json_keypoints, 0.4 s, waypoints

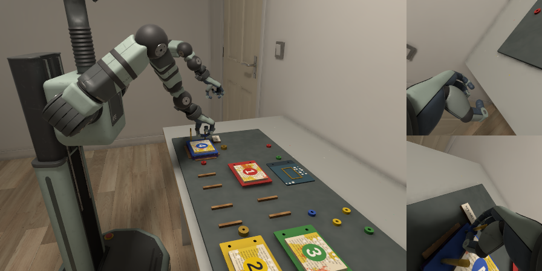R 447 105 45, 0 1 -100, 93 37 0, 6, tips 14 25 91, 15 50 91, 5 38 52, -9 37 47. L 502 372 136, 0 0 -100, -99 -17 0, 17, tips 14 -19 90, 14 -60 91, 6 -36 63, -8 -34 56. Base. Camera 422 -880 469, 1 92 -39, 100 -2 -2
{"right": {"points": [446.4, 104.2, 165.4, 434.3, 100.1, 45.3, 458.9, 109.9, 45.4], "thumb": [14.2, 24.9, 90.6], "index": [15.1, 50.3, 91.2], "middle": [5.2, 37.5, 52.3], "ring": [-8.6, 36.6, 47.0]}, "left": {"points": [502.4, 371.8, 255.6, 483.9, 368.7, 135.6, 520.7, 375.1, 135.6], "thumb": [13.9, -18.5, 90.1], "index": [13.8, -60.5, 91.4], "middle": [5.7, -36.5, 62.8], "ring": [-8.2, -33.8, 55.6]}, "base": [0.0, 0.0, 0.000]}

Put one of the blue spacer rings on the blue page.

{"right": {"points": [446.6, 104.2, 151.2, 434.8, 100.1, 31.1, 459.2, 109.9, 31.3], "thumb": [14.2, 23.9, 90.6], "index": [15.1, 51.3, 91.2], "middle": [5.2, 37.6, 53.1], "ring": [-8.5, 36.6, 47.0]}, "left": {"points": [501.9, 372.0, 255.4, 483.2, 368.9, 135.4, 520.3, 375.3, 135.4], "thumb": [13.9, -18.3, 90.1], "index": [13.6, -60.5, 91.3], "ring": [-8.3, -33.8, 56.0]}}
